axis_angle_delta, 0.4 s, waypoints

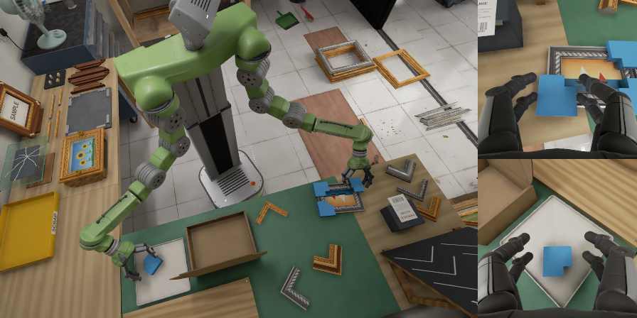R 430 -586 105, 59 29 -75, 44 -90 0, 85, tips 18 -51 146, 18 51 147, -18 51 147, -18 -51 147. L 632 425 54, 59 -32 -74, -46 -89 1, 66, tips 18 41 146, 18 -40 147, -18 -41 146, -18 41 146. Base. Camera 716 -197 1162, -42 17 -89, 52 85 -8

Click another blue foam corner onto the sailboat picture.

right position: 0.0 0.0 0.0; gripper: 8.5; thumb: 0.0 0.0 0.0; index: 0.0 0.0 0.0; middle: 0.0 0.0 0.0; ring: 0.0 0.1 0.0
left position: 0.1 -0.5 -0.6; rotation: 0.91 -0.37 0.18 0.2; gripper: 6.6; thumb: 0.0 0.1 0.0; index: 0.0 0.0 0.0; middle: 0.0 0.2 0.0; ring: 0.0 -0.2 0.0
base: 0.0 0.1 0.1
